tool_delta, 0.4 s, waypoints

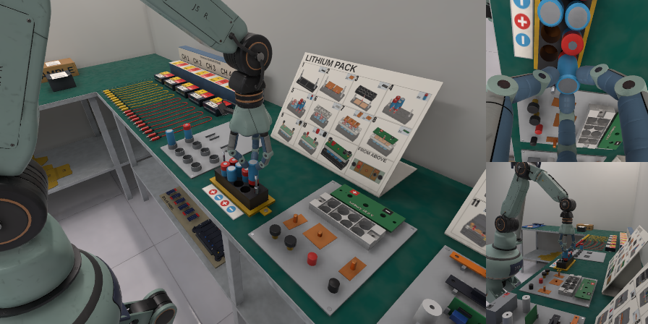R 4 380 551, 1 100 -1, 96 0 28, 21, tips 0 -18 147, 16 10 147, -17 10 147. Base. Camera 490, -3 57 82, 100 5 0

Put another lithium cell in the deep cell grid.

R500500511499500500485t500506497i492494495m508496497 B500500500
